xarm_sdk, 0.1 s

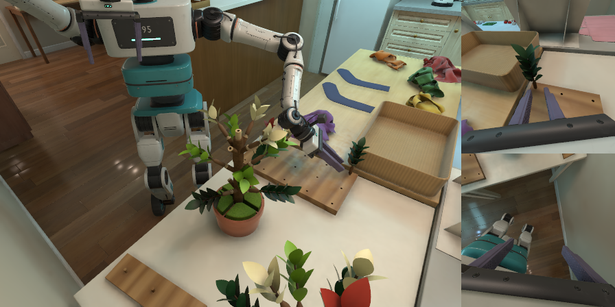R 285 -75 428, -9 -17 -98, 36 -92 12, 128. L 488 653 73, 31 71 -63, 92 -38 2, 32. Base. Camera 1103 203 694, -76 7 -65, 11 99 -2
right.set_servo_cartesian([284.8, -75.2, 428.4, 172.8, 8.3, 20.3])
right.set_gripper_position(850)
left.set_servo_cartesian([487.9, 653.4, 72.7, 178.3, -51.0, 68.9])
left.set_gripper_position(211)
base.move(0.0, 0.0, 0.0)

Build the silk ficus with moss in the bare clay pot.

right.set_servo_cartesian([285.0, -75.4, 428.2, 172.8, 8.3, 20.3])
left.set_servo_cartesian([486.3, 663.1, 73.8, 179.8, -51.4, 68.7])
base.move(0.1, 0.0, 0.0)
